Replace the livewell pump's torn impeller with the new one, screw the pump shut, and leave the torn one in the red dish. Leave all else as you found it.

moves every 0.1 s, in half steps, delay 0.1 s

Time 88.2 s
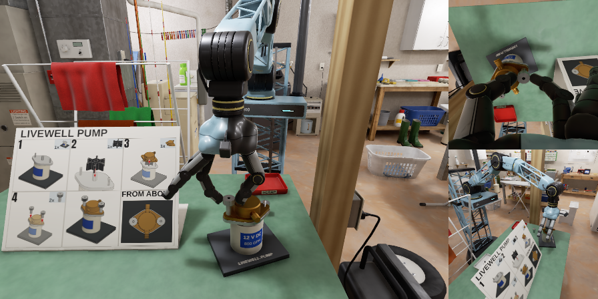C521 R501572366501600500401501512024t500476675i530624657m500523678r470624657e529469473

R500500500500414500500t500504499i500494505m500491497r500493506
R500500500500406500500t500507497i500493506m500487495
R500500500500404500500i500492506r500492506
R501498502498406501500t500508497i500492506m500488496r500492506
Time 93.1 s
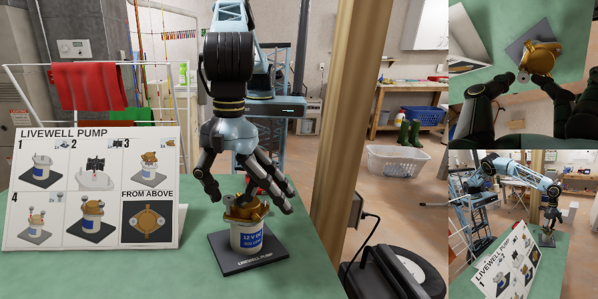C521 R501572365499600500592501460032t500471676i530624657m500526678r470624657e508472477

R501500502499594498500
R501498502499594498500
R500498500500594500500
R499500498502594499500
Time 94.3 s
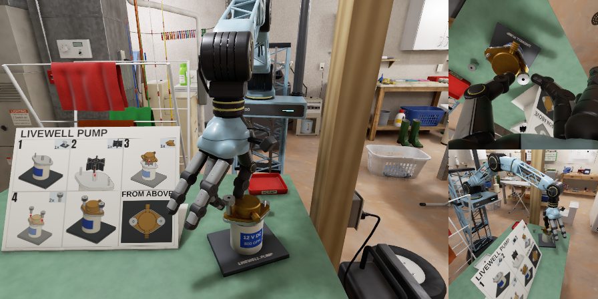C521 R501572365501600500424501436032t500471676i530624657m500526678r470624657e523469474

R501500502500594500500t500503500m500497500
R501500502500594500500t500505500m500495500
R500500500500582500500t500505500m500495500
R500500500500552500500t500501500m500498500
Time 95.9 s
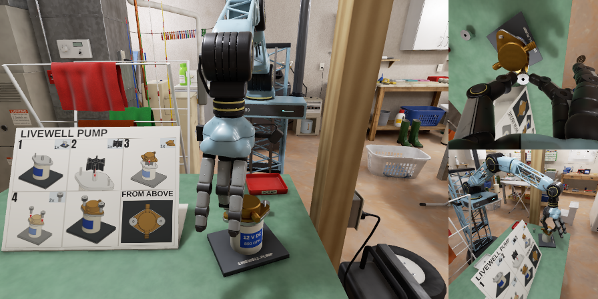C521 R501572366500600500486500401021t500476675i530602673m500521677r470601674e519470475

R500500500500406500500
R498498501500404500500i500497502r500499500
R499500498500404500500
R500500500500406500500t500508497r500498501
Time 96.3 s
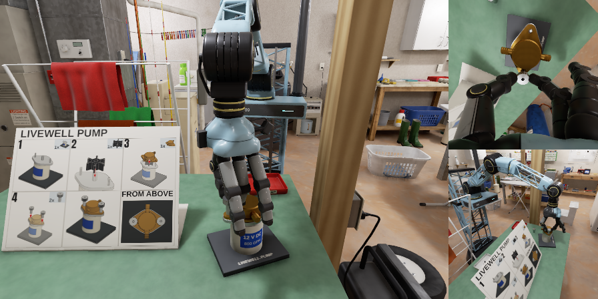C521 R501572366500600501552501414021t500476675i530596676m500520677r470598675e514471476

R500500500500406500500i500499500r500497501
R499500498500406500500
R499500498500406500500
R500500500500406500500
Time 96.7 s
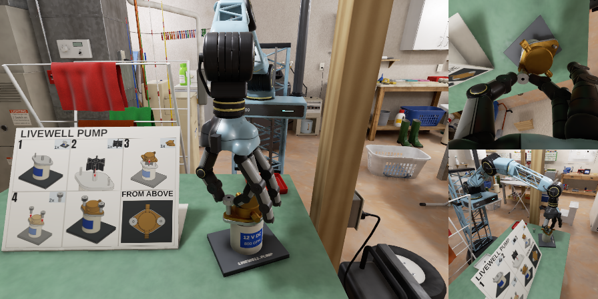C521 R501572366500600501596500473021t500476675i530594676m500520677r470595676e508472477

R500500500498406501500
R499500498498406501500
R499500498500408500500
R499500498500410500500
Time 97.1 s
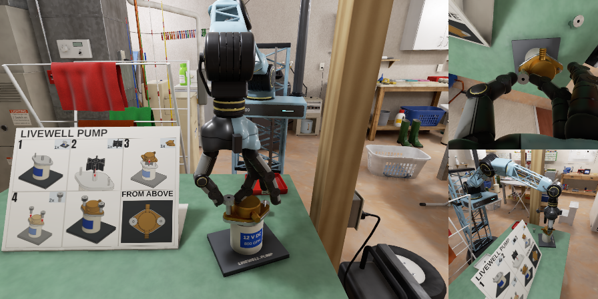C521 R501572366499600500592501539021t500477675i530595676m500521677r470595676e504474478

R500500500500410500500
R500500500500412500500t500506498m500491497
R502500499500436500500t500502499m500496499
R502500499500466500500t500499500m500501500e487508501
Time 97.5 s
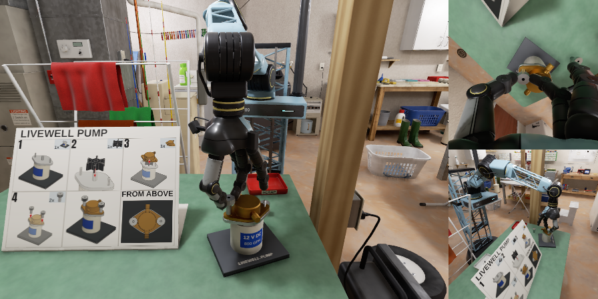C521 R501572366500600500558500581021t500477675i530595676m500521677r470595676e501475478

hold
R500500500500498500500t500499500
R500500500t500499500m500501500
Rt500497500m500502500
Rt500497500
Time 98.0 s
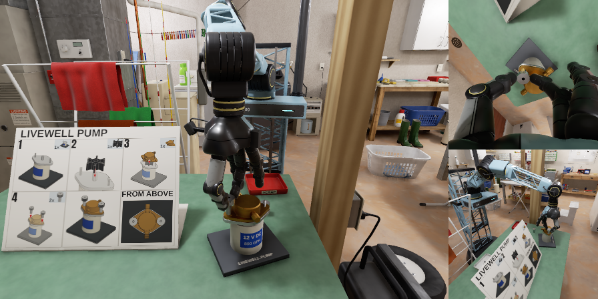C521 R501572365500600500551500586025t500475675i530595676m500523678r470595676e499476479

Rt500498500
Ri500514492m500502500r500514492
R498500501t500499500i500520489r500517491
Ri500520488r500517490
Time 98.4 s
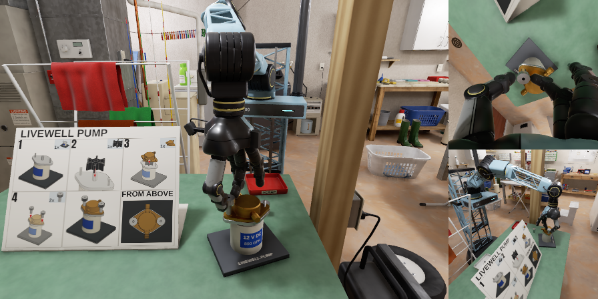C521 R501572365500600500551500586029t500473675i530602673m500525678r470602673e499476479

Ri500516489r500514490
Ri500511492r500513490
Rt500499500i500507494
R500500500500516500500r500506495
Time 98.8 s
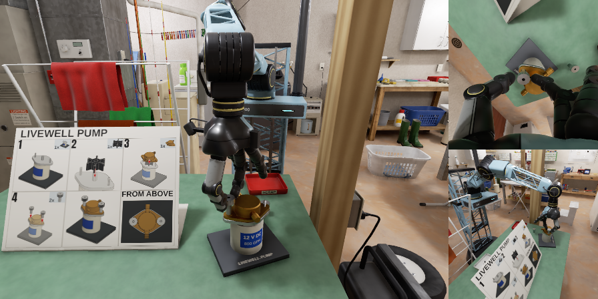C521 R501572366500600500551500586031t500472675i530623659m500526678r470622659e499476479

R500500500500550500500i500502498
R501498502500578500500
R501498502500590500500
R498498501500590500500
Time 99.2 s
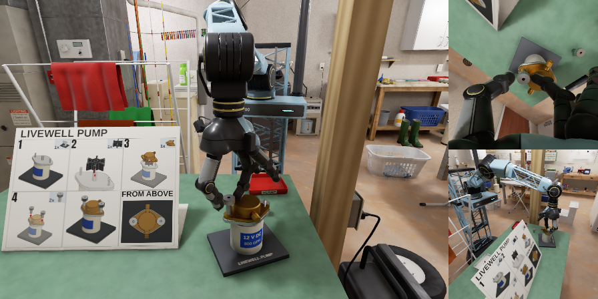C521 R501572366500600500585500553032t500471675i530624657m500526678r470624657e502474478

R500500500500592500500
R500500500500594500500
R500498500500594500500
R500498500500594500500
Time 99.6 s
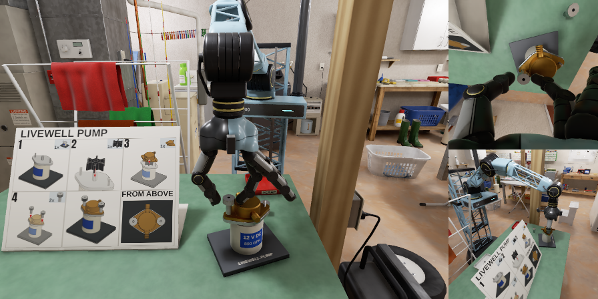C521 R501572366499600500599501490032t500471675i530624657m500526678r470624657e507472477

R500500500500594500500
R503500501500594500500
R500500500500594500500
R500500500499594498500
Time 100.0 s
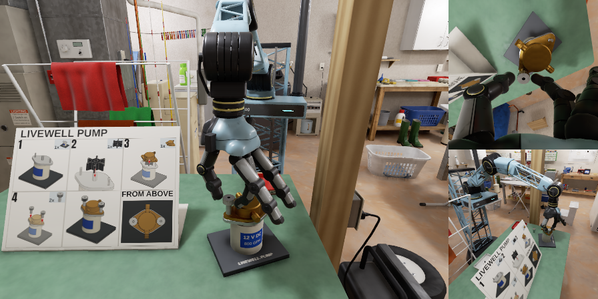C521 R501572366499600500577501436032t500471675i530624657m500526678r470624657e511471477

R500500500499594498500
R501498502500594500500
R503498501500594500500
R500500500500594500500
